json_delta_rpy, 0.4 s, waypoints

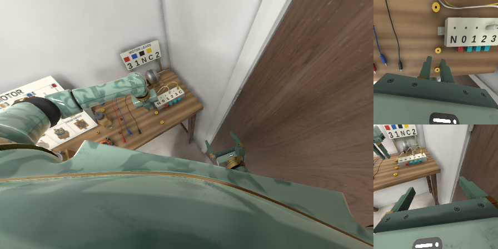R 311 -98 131, 84 42 -34, 49 -86 15, 110. L 435 281 96, 14 0 -99, 52 -85 7, 22. Base. Camera 92 12 674, 43 9 -90, 19 -98 0

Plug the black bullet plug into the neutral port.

{"right": {"position": {"x": 0.1, "y": -0.1, "z": -0.1}}, "left": {"position": {"x": -87.6, "y": 64.9, "z": -25.5}, "rotation": {"roll": -13.3, "pitch": 25.7, "yaw": 2.3}}}
